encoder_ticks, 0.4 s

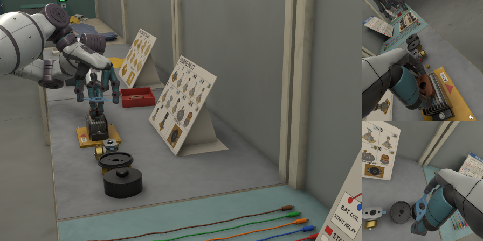R joints 166 88 -119 134 -113 91 -105, 561 -440 254, 0 1 -100, 85 -53 0, 63, tips 21 1 153, 21 113 155, 9 56 78. L joints 90 28 -56 114 81 -80 -16, 593 -87 118, 0 -2 -100, 2 100 -2, 61, tips 21 -16 153, 34 -97 155, 9 -97 154. Torso joints 383. Base. Camera 382 -1827 628, 28 91 -31, 95 -31 -3
3941,3050,694,3571,757,3088,848,63,21,1,153,21,113,155,9,56,78,3073,2362,1408,3340,2972,1143,1863,61,21,-16,153,34,-97,155,9,-97,154,383,0,0,2048

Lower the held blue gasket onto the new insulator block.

3941,3049,694,3571,757,3088,848,48,22,9,154,22,103,156,9,56,78,3073,2362,1405,3340,2967,1141,1864,60,21,-14,153,34,-98,154,9,-98,154,383,0,0,2048
